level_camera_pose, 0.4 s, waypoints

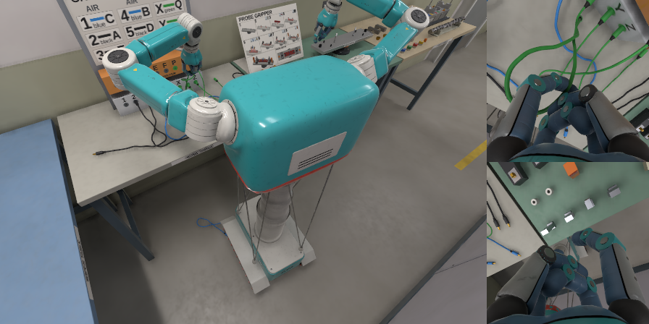R 347 479 1102, -15 98 14, 71 20 -67, 0, tips 0 18 96, 15 0 123, 0 -16 67, -15 0 123. L -213 557 936, -14 97 21, -53 -25 81, 0, tips 0 -18 96, 5 0 119, 0 16 67, -3 0 117. Base. Camera 1597, 1 78 62, 100 -1 0
R587620525485598514571520433000t500500500i500500500m500500500r500500500 L447639484486597521447475581000t500500500i500500500m500500500r500500500 B500500500

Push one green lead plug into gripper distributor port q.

Rt500505489m500500509 L445632483486597521448475581000t500494489i488500492m500501509r510500494
